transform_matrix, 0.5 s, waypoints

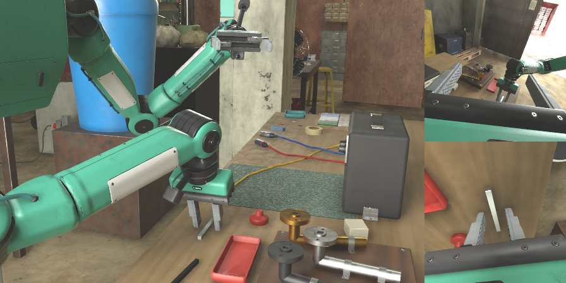R 508 109 16, -4 34 -94, -99 -11 0, 34. L 474 382 341, 49 -87 -7, -87 -49 4, 110. Camera 863 -650 407, -40 88 -26, 91 41 0
right matrix: 0.099 -0.994 -0.040 0.508 -0.935 -0.106 0.339 0.109 -0.341 0.004 -0.940 0.016; gripper: 0.034
left matrix: 0.069 -0.871 0.486 0.474 -0.042 -0.489 -0.871 0.382 0.997 0.039 -0.070 0.341; gripper: 0.110

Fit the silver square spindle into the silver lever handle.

right matrix: 0.096 -0.995 -0.028 0.508 -0.931 -0.100 0.350 0.110 -0.351 -0.007 -0.936 0.017; gripper: 0.000
left matrix: 0.068 -0.871 0.486 0.474 -0.042 -0.489 -0.871 0.381 0.997 0.038 -0.070 0.341
